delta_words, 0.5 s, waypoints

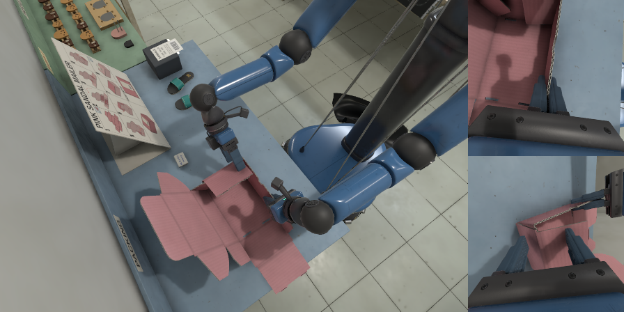R -19 758 345, 36 79 -50, 43 -62 -66, 67. L 88 805 236, -39 81 43, 83 11 55, 7. Base. Camera 1657, -3 90 43, 100 3 0

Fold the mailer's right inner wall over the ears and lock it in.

R left 1 down 2 near 1 tipaway 0 close 1 L left 1 down 3 tipaway 0 close 7 B526500500
